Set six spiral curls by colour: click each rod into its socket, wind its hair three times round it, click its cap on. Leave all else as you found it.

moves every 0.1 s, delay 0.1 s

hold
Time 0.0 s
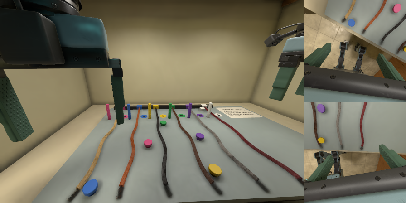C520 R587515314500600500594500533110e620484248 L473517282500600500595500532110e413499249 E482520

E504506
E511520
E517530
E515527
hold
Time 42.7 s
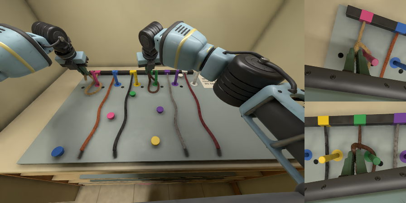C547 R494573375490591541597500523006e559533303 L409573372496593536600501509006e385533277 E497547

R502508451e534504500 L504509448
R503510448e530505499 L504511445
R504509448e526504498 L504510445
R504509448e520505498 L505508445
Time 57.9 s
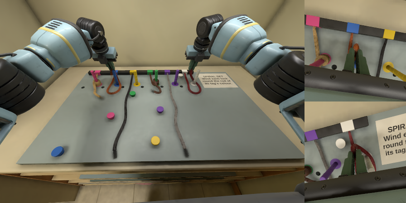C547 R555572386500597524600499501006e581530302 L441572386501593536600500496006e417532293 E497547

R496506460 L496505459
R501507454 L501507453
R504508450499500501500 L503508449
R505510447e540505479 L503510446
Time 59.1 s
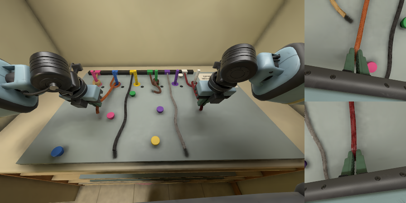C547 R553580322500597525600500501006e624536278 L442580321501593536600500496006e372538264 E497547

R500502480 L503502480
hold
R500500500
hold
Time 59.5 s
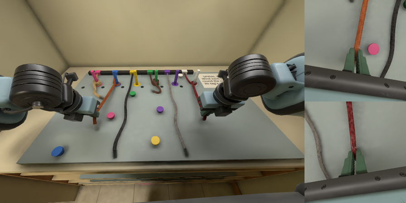C547 R553581315500597524600500501006e625536277 L443580313501593536600500496006e371538263 E497547

hold
R501499502 L501499503
R506494514 L504494515
R512488528 L508488529e514492517
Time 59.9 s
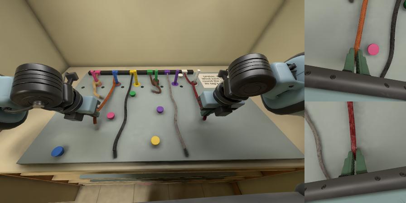C547 R553580316500597524600500501006e625536277 L443580315501593536600500496006e373538265 E497547

R518485539 L513484541e521490524
R522485544 L516484547e526492527
R525487546 L520487548e532492529
R527490547 L524490548
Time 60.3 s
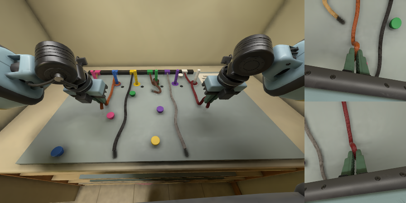C547 R560574330500597523600500501006e625534277 L448574329501594535600500496006e380534273 E497547

R526494548 L523494549
R524496549 L520496551
R518497551 L515497553
R512498553e474495522 L511498553
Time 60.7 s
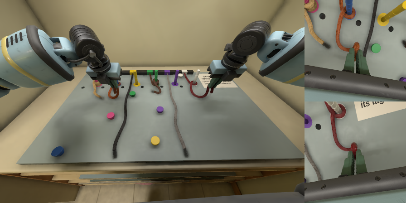C547 R571571350499597523600500501006e621534281 L457571350502594535600500496006e396533285 E497547

R507499552e469494523 L506500552
R504499549 L503501550
R499501544 L498501544
R495503540 L494503538501500501500
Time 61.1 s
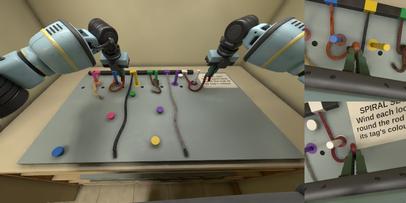C547 R575571372499597523600501501006e608532291 L461571372502594535600499496006e413532292 E497547

R490502536 L488501535
R478501529 L477501528
R467501523 L465501520
R458501509 L457501505501500500500
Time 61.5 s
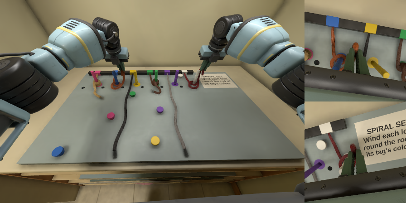C547 R570572387499597523600501501006e587531300 L456572387501594535600500496006e428531295 E497547

R456501493 L457501490
R467501479e520502496 L468502476
R480502471 L484503468e445503482
R491505463 L494505461
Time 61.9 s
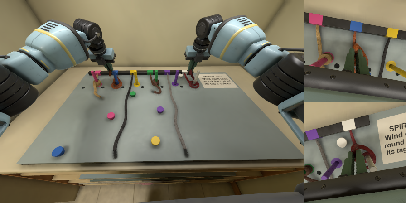C547 R554572386500597524600500501006e582531301 L440572384501593536600500496006e413532292 E497547

R498506457 L499505456
R502508451 L502508451
R504508448 L504508449
R506509446e538504479 L506509447
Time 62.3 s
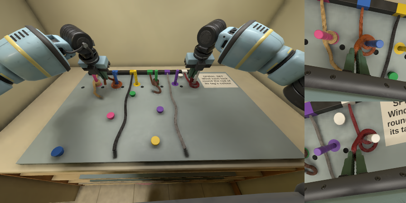C547 R552574368500597525600500501006e600533296 L438574366501593537600500496006e393533283 E497547

R507509445e536503477 L507509446
R508508447e535503475 L509508447
R510508450 L510507452
R511505461 L510504464
